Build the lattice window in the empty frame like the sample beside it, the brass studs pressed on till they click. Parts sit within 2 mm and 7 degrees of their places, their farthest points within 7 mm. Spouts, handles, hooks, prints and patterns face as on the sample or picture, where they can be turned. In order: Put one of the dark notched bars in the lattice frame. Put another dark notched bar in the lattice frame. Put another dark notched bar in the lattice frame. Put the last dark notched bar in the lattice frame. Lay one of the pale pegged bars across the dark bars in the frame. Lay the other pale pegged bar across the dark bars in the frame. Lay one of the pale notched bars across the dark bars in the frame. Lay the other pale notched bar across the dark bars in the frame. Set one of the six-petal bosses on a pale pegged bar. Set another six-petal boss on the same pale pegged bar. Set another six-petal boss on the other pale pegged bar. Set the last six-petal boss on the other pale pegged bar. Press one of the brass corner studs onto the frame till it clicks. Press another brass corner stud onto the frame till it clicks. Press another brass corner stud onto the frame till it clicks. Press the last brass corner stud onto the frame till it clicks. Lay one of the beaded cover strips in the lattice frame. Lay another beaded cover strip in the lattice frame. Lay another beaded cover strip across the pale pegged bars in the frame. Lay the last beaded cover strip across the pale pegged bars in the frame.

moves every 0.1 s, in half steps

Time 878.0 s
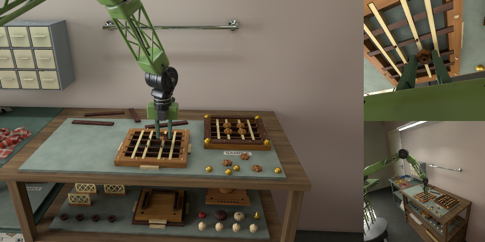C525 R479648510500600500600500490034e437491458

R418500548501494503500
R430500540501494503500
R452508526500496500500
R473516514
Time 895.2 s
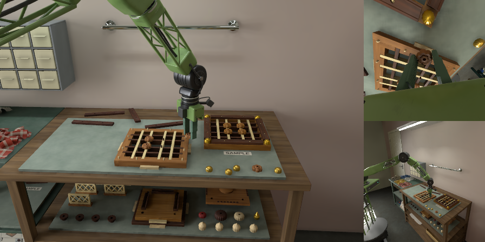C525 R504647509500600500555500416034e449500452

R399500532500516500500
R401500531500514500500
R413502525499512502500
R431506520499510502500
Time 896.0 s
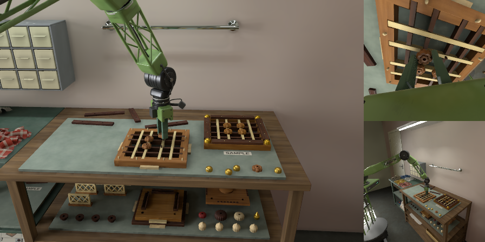C525 R480651517500600500544500410034e435496462

hold
hold
hold
hold
R500508500
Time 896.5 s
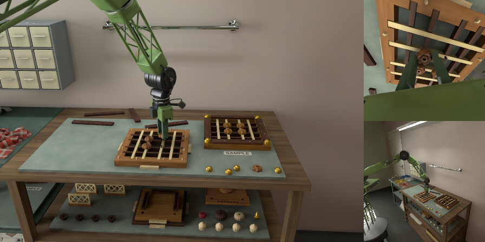C525 R480651516500600500544500410034e435496462

R502518501500498500500
R502526501
R500526500
R498524499
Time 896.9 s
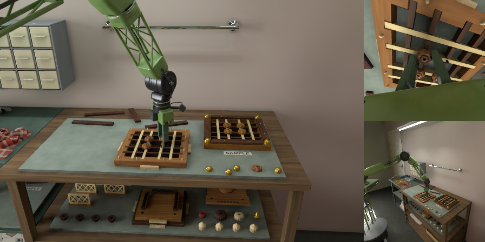C525 R480655517501600500545500410034e436498463

R498528499
hold
R498520499
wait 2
R498510499499500502510
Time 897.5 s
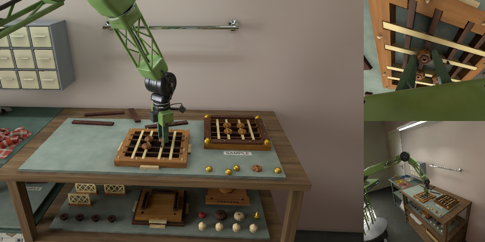C525 R480656517501600500545500410034e436500464

R498502499499500502509
hold
hold
R499502502
hold
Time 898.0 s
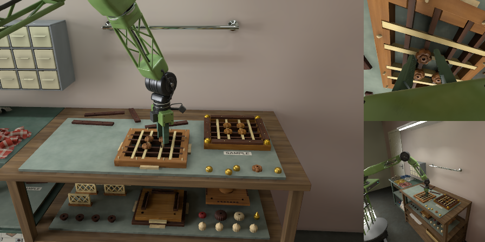C525 R480655516500600500544500410043e436499463

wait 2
R500486500
R503472499
R520464490
R542472478
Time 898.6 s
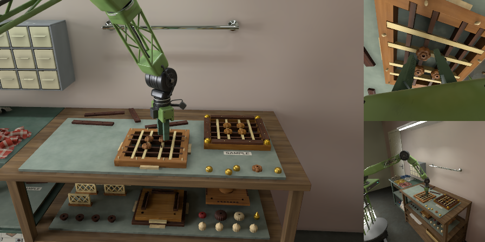C525 R481651516500600500545500410044e436496462

R567482465
R586488459500502500500
R597494453
R596500450
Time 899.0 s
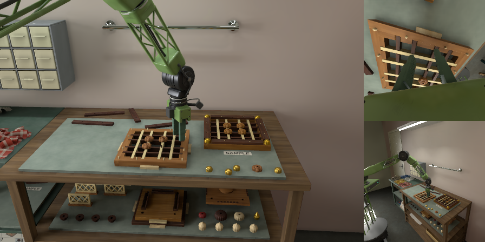C525 R499648507500600500544500410044e446497453

R596502450500502500500
R596502450
R598500451
R596498450
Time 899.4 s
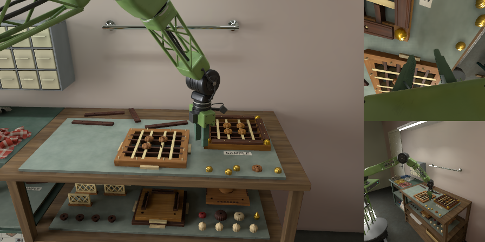C525 R519648496499600500543500410044e458502444

R596500450500502500500
R596502450
R598502451501502498500
R596502450
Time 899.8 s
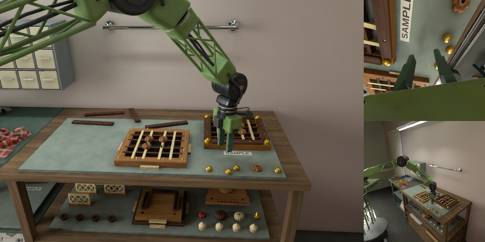C525 R540648486499600500542500409044e468510435

R596500450
R594502451501502498500
R580510461
R563520470
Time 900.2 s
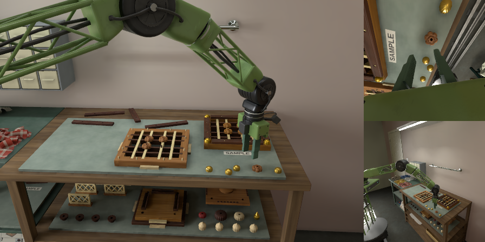C525 R559649475500600500541500409044e478521426

R537528482
R518532491
R504520497
R500508500
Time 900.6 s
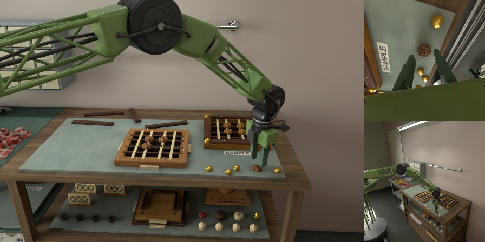C525 R565654473500600500541500409044e481528424

hold
hold
hold
hold
R500510500
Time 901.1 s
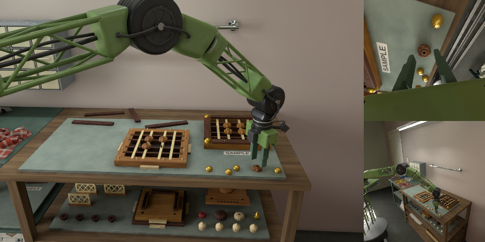C525 R565654473500600500541500409044e481528424

R500522500
R499528502
R499524502
R500520500
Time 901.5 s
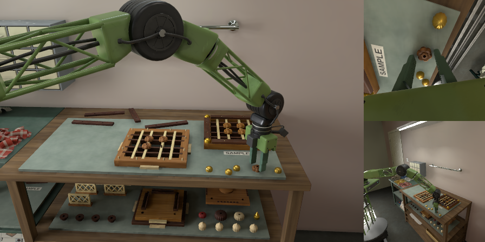C525 R564659473500600500541500409044e481532425

R500518500
R500512500
hold
hold
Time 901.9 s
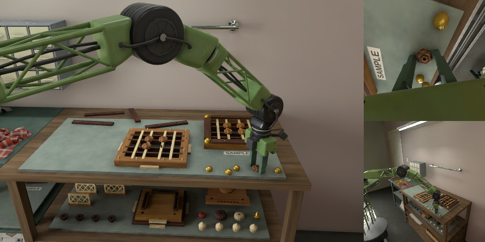C525 R564662473500600500541500409044e481534425

R500500500500500500460
R500500500500500500460
R500500500500500500460
hold
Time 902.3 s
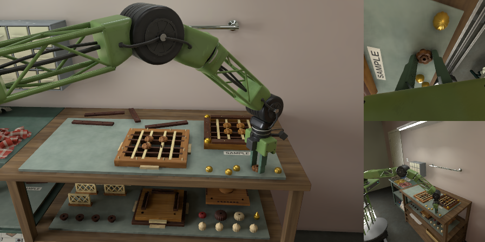C525 R564662473500600500541500409035e481534425

hold
hold
hold
hold
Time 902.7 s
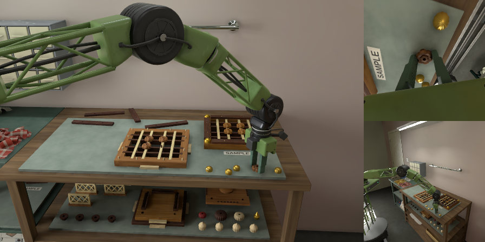C525 R564662473500600500541500409035e481534425

R500482500
R495460502
R477442507
R455440516
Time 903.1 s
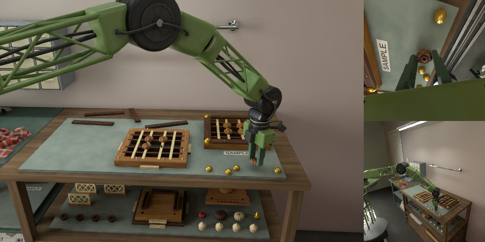C525 R561653474500600500541500409035e480526425

R426454525
R406472531
R393490536499498502500
R392496537
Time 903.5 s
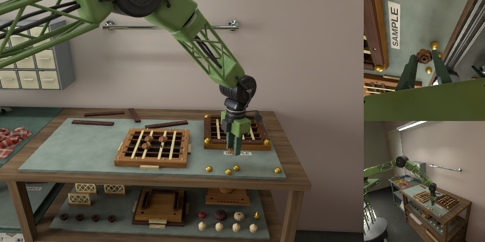C525 R541648481500600500542500409035e471509431

R392500537
R393500536500498500500
R393500536
R391500535
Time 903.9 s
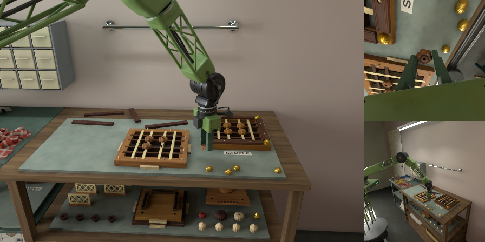C525 R518648489501600500542500409035e460499439

R392498537
R392500537499498502500
R392500537
R395500535
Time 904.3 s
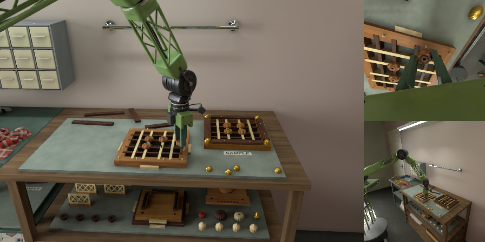C525 R495648497500600500543500410035e448491448

R403500532500498500500
R418502528
R445510518
R472520509
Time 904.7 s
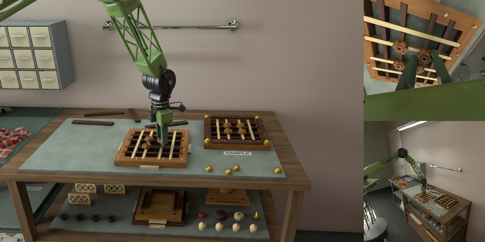C525 R480649502501600500544500410035e438488455

R489518504
hold
hold
hold
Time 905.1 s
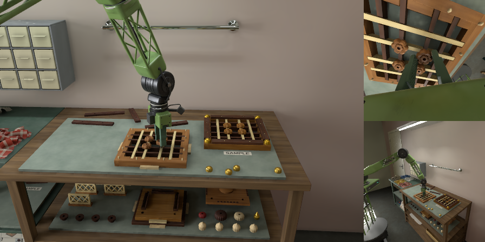C525 R479651502500600500544500410035e438489456

R501508498
R500518500500498500500
R502524501
R502524501
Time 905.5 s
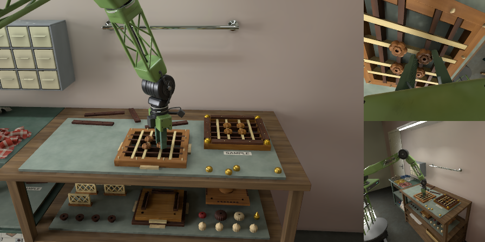C525 R479654502500600500545500411035e439492457

R498524499
R498530499
R498526499
hold
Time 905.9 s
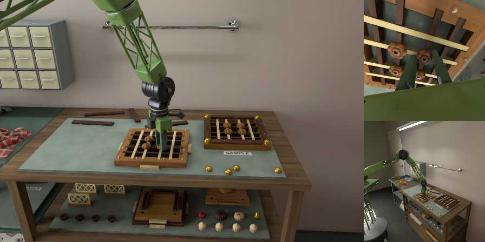C525 R479656502501600500545500411035e439493458

hold
R499510497499500502510
R499502497499500502508
hold
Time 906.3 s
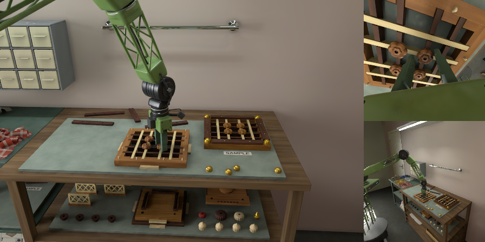C525 R479655502500600500545500411043e439493458

hold
R500500500
hold
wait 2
R500486500
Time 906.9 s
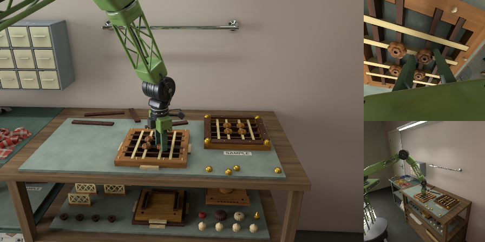C525 R479655502500600500545500411043e439493458

R504470497500500500489
R523464484
R545472470
R569482453
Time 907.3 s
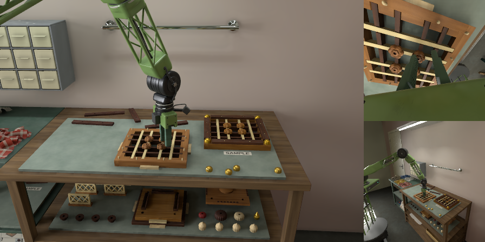C525 R485649498500600500545500411032e441489453

R585490441
R594496436
R594500436
R592500435
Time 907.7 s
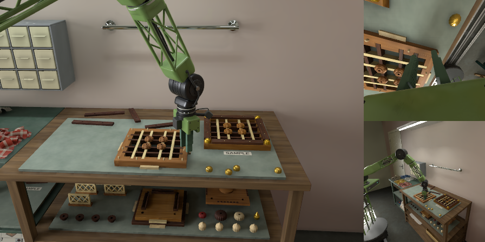C525 R505648484500600500545500411032e452490442

R594502436
R582508443
R565516456
R539526474
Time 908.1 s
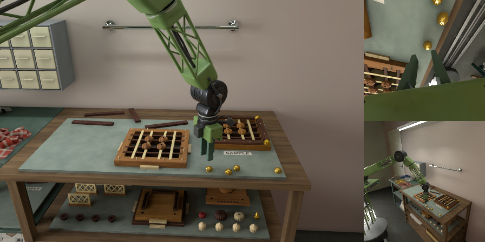C525 R521650473500600500545500411032e463495432

R519530487
R506522496
hold
hold
hold
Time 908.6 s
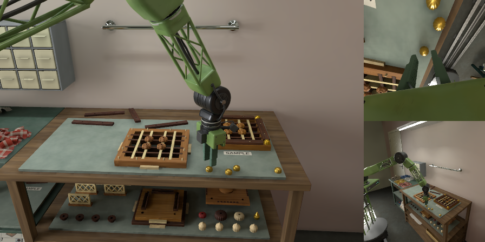C525 R523654472500600500545500411032e465499432

R500512500
R498522499
R500528500
R500526500
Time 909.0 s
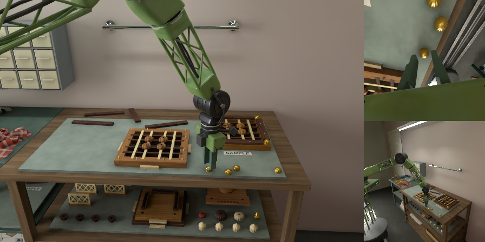C525 R522658472500600500545500411032e466501432

R500524500
R500522500
R500514500
hold
